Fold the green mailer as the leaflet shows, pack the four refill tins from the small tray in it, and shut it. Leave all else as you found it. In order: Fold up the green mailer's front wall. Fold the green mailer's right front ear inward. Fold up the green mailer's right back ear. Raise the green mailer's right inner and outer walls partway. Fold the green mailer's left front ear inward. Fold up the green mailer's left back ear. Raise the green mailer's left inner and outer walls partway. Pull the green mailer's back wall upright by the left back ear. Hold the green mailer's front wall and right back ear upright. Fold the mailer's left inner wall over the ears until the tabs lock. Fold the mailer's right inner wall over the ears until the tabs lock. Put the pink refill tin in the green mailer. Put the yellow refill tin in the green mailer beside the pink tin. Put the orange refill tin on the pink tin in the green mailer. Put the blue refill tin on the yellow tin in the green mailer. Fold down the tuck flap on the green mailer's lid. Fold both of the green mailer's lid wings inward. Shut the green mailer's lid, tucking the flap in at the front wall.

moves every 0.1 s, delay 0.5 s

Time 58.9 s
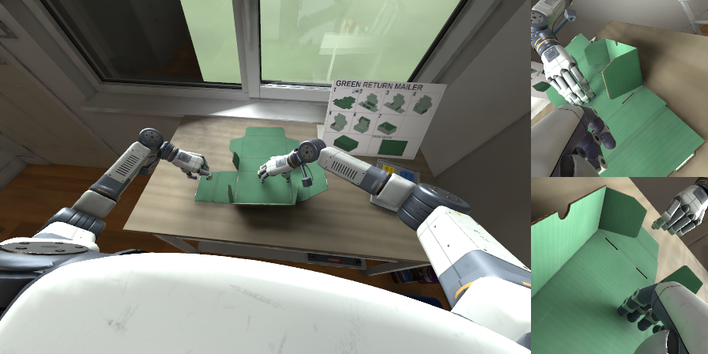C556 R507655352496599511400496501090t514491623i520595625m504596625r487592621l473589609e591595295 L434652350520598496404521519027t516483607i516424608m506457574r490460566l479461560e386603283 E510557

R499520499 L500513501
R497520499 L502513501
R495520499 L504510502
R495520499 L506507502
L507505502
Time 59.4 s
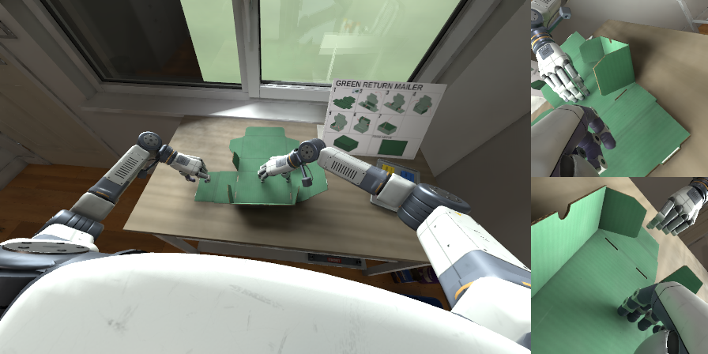C556 R507655352496599511400496501090t514491623i520595625m504596625r487592621l473589609e591595295 L432654349520598496404520519028t516483607i516424608m506457574r490460566l479461560e385604281 E510557

L508505502
L507504502502499498500
L506504500517496491500t500498499
L505502498531491483500
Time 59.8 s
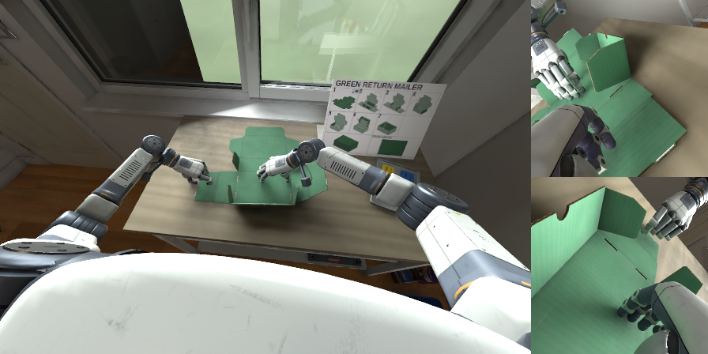C556 R506655352496599511400496501090t514489623i520593626m504596625r487592621l473589609e590595295 L433658349520598496404520519028t516483607i516424608m506457574r490460566l479461560e386605281 E510557

L504498499524484477500t498496498
L504495503507479474500t498495498
Rt501508502m500503500r500508500l499510496 L504495507494474476500t499494498
L505495509487472479500t499493497e512513474
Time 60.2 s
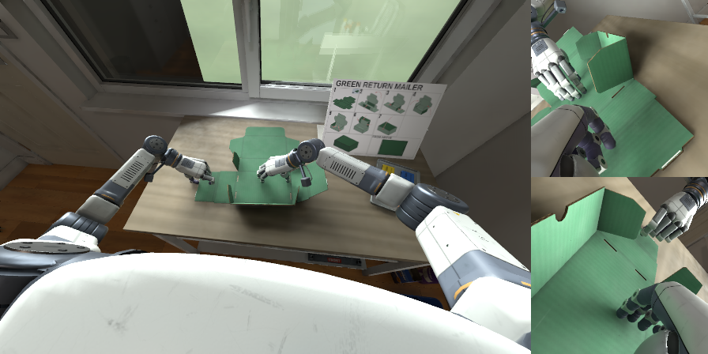C556 R506655352495599511400495500091t514488622i520591626m504596625r487592621l473589609e590595295 L436658349521598501404520518030t518486608i516424608m506457574r490460566l479461560e387605281 E510557

L504493509485478478500e511510485
L504489508487487477500t501495498
L506485507492494480500
L509483505497498485500t502498499
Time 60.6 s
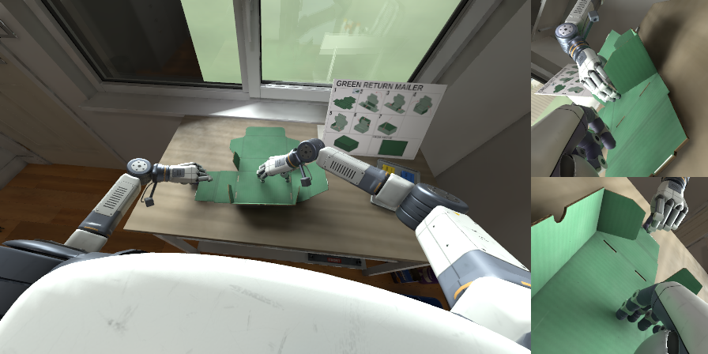C556 R506654352496599511400496500089t514489623i520589626m504596625r487592621l473589609e591595296 L436655350540585533409541506031t516486608i516424608m506457574r490460566l479461560e386611261 E510557

L507489504499500491500t502500500
Lt502501501
Lt501501501
Lt501502501
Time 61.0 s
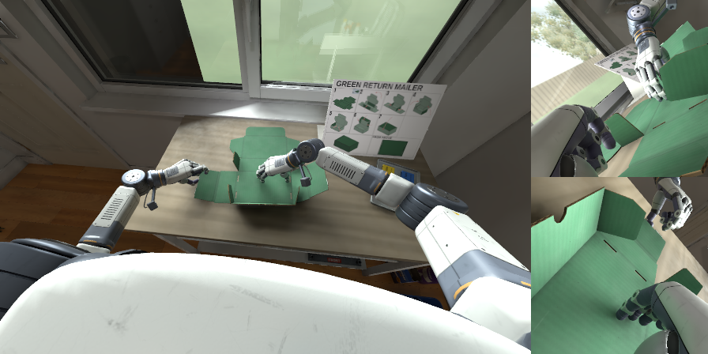C556 R506654352496599511400496500089t514489623i520589626m504599625r487599622l472598606e591595296 L436649352557576532431565469025t514480605i516424608m506457574r490460566l479461560e390615254 E510557

L501499502
L508487500499499501500
L517474499499498503500t500501500
L526468499500499506500
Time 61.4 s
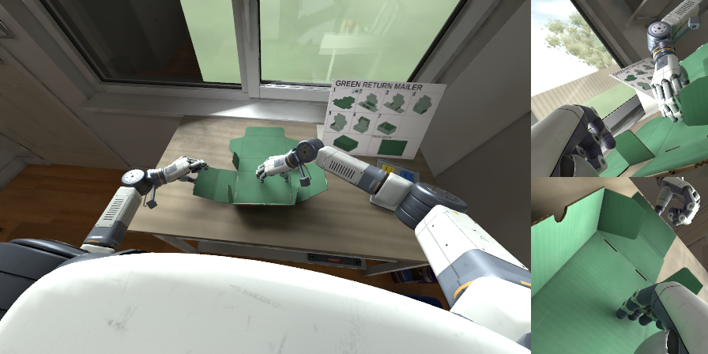C556 R505654352496599511400496500089t514491623i520590626m504599625r487599622l472598606e590595296 L438645352565570531438572468025t516480606i516424608m506457574r490460566l479461560e392617254 E510557

L532469501500500510500e479483503
L537475502500500513500e475477513
L540480502500500515500e476474523
L542486502500500516500e482476532
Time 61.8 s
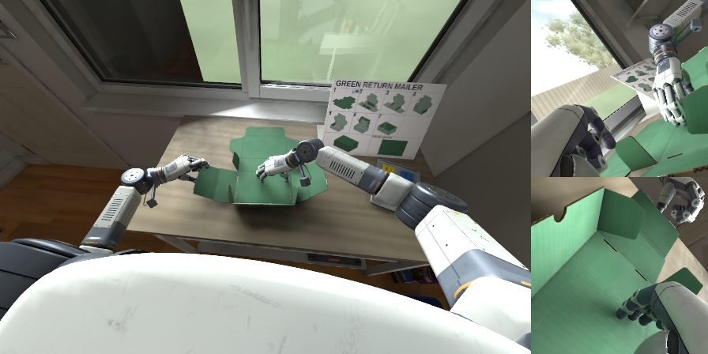C556 R505654352496599511400496500089t514490623i520590626m504599625r487599622l472598606e590595296 L441640352564570532438571467027t517482606i516424608m506457574r490460566l479461560e391616253 E510557

L544491502500500516500e493485538
L544497503500500514500
L543503503500499512500
L541509503500499510500
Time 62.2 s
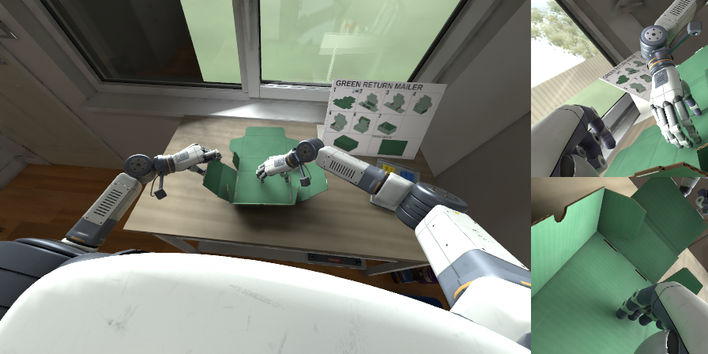C556 R505654352496599511400496500089t514490623i520590626m504599625r487599622l472598606e590595296 L452629351553578532429562467027t516483606i516424608m506457574r490460566l479461560e383609254 E510557

L536512503500499508500
L509504504
L477496504499500498500
L456495504499500495500
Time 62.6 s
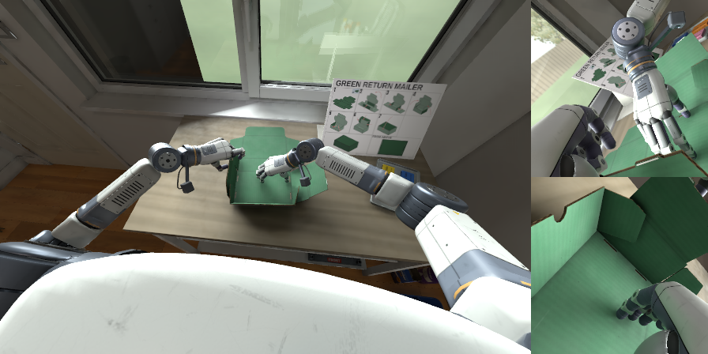C556 R505654352496599511400496500089t514490623i520590626m504599625r487599622l472598606e590595296 L472625351532589532415542468027t516483606i516424608m506457574r490460566l479461560e380603269 E510557

L449499503500500495500e463468476
L450504504500500496500e469470476
R500519499 L453507504
R500507499 L458503504499500504500
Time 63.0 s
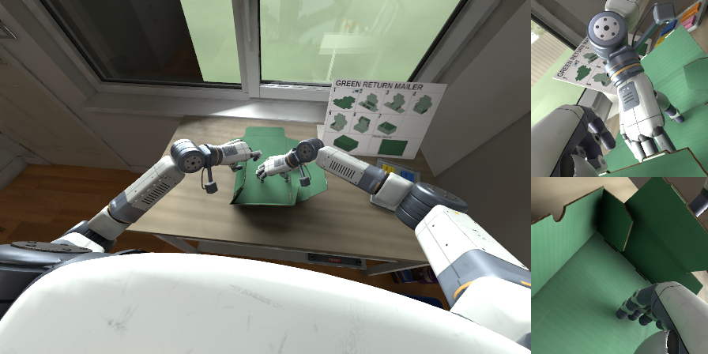C556 R505654352496599511400496500089t514490623i520590626m504599625r487599622l472598606e589595296 L482627351523592533412534467027t516483606i516424608m506457574r490460566l479461560e390610277 E510557

R498495497 L466496506499501510500t500496500i500504500
R488493487e501493504 L487495513498504514500i501505499r500500499l500500499e501493520
R480493476t500501500i501502500 L506496521497508517500i500503500r499500500l500499500e521517538
R483502478 L519506531495512516500t500496499i500504499m500500499r500500499l500500499e537529553
